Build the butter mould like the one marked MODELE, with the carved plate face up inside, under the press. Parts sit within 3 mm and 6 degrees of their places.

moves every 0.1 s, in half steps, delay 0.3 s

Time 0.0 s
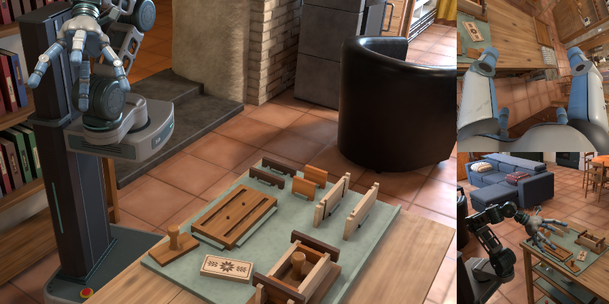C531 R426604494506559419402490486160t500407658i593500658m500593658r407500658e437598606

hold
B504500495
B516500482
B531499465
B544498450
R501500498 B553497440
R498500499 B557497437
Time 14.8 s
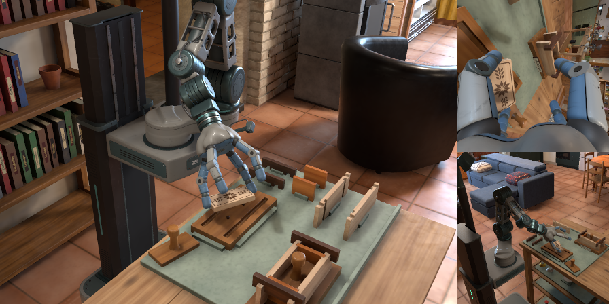C531 R510664489539560430453448429135t500414658i567500661m500568661r413500658e495579584

R519530506503464509500e490508448
R511530504504464508500e490508440
R504528499504468508500e490508440
R501524498504474508500e492506449
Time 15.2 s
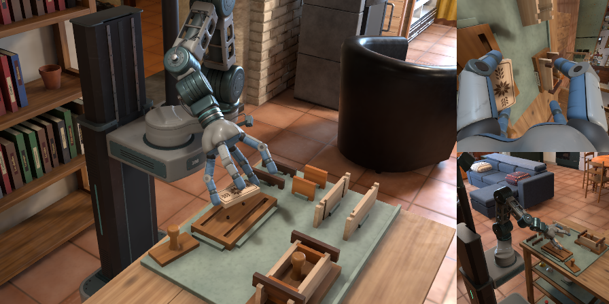C531 R516664492550564442475447419135t500414658i567500661m500568661r413500658e494579581

R500522500503484505500e493504464
R500520500e495504477
hold
R500504500
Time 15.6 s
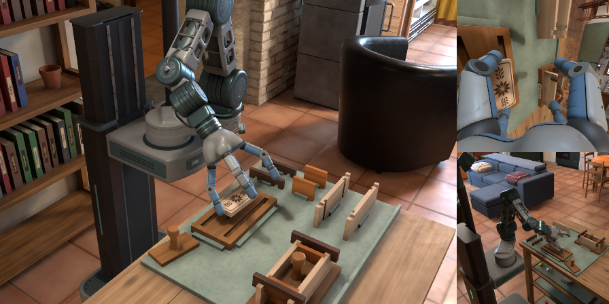C531 R518670493558569456497448415135t500414658i567500661m500568661r413500658e492581569

R500500500
hold
hold
R500500500501498498500
R501500498499498496500
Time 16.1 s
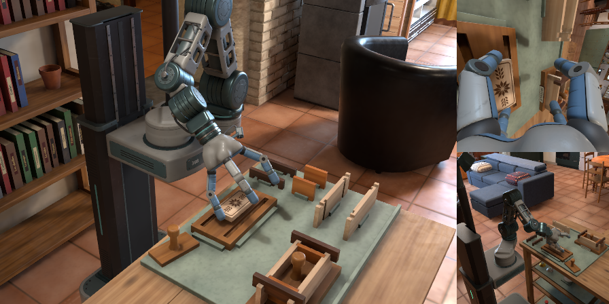C531 R518673493559569458500449414135t500414658i567500661m500568661r413500658e491581566

R501502498499498496500
R500506500
R500508500
R500508500
R500508500
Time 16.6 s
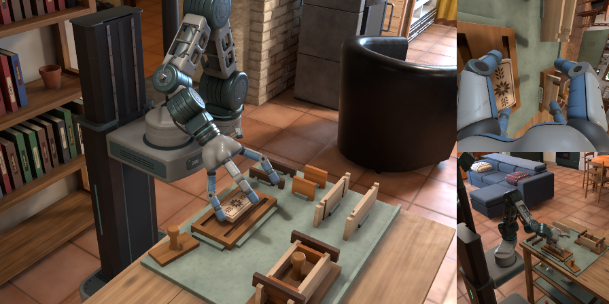C531 R519673493561568459500449414135t500414658i567500661m500568661r413500658e490582565

R500508500
R500508500
R500508500
hold
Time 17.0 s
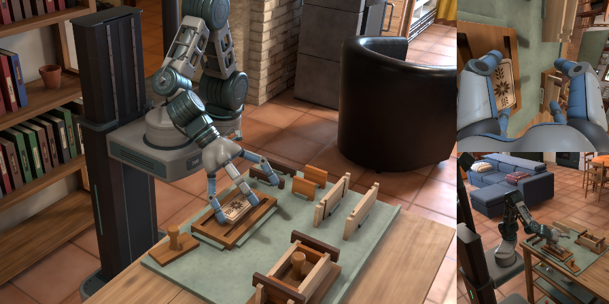C531 R519675493561568459500449414135t500414658i567500661m500568661r413500658e490582564

hold
R502502501t500508502r511500503
R502498501t500503501r504500501
R503496499t500499500i501500500m500501500r499500500
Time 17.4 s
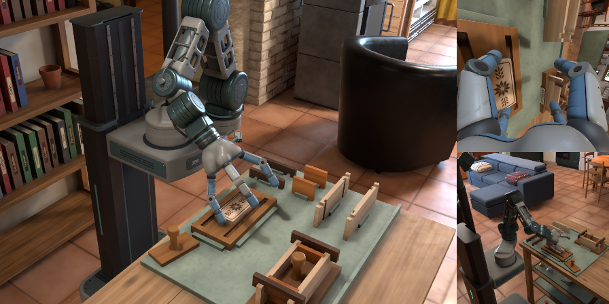C531 R519676492560568459500448415136t500414657i567500661m500568661r413500658e489582563

R503496499t500497500i504500500m500504500r497500500
R503496499t500495500i506500501m500506501r496500501
R503496499t500486496i524500497m500523497r487500496
R501494498t500490497i525500495m500524495r488500495
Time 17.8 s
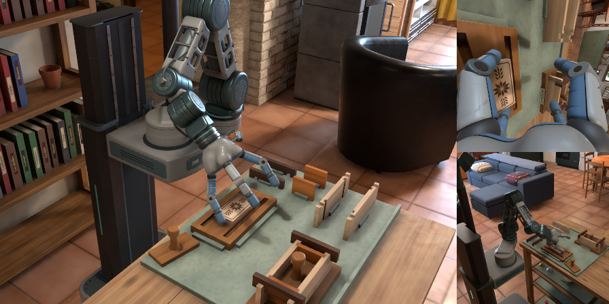C531 R519675492561568459500449414137t500412657i567500661m500568661r411500657e490582564

R500492500t500495498i522500494m500521494
R500488500i512500495m500512495r496500497
R500484500i506500497r502500501
R500480500i503500498m500503498
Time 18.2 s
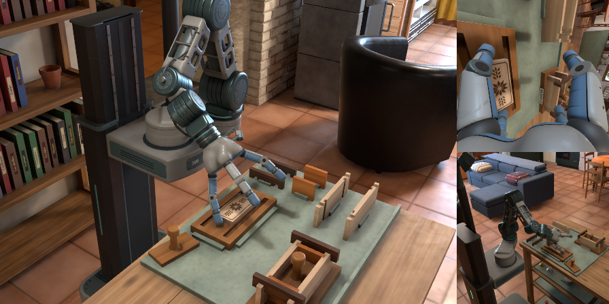C531 R519674492561568459500449414160t500400654i589500659m500590659r400500654e490582564

R500478500i502500499
R500486500
hold
Rm500501500r501500500
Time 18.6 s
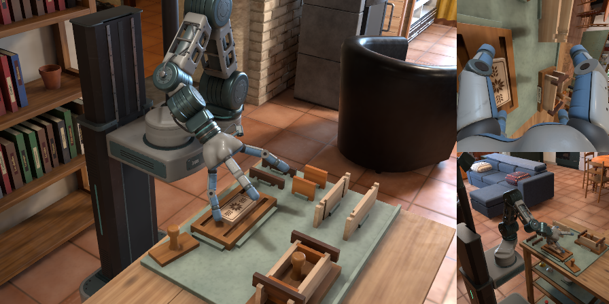C531 R519671492561568459500449414160t500401655i598500655m500598655r400500654e491581566

hold
hold
R510484501509496503500t500514503i489500503m500488503r511500503
R522468503522494505500m500486503
R543464510529492507500t500509502i491500503m500489502r508500503
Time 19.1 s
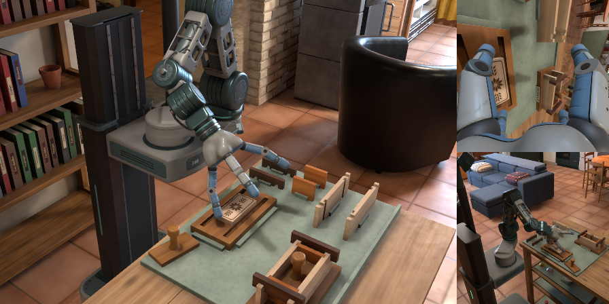C531 R519670492561568459500449414160t500401655i599500654m500599655r401500654e492581567

R560470516535490509500t500513500i486500501m500487500r515500501
R576478519537488510500t500512500i487500500m500488500
R582486519537488510500t500511500i488500500m500488500r511500500
R584490519537488508500t500511500i489500500m500488500r511500500
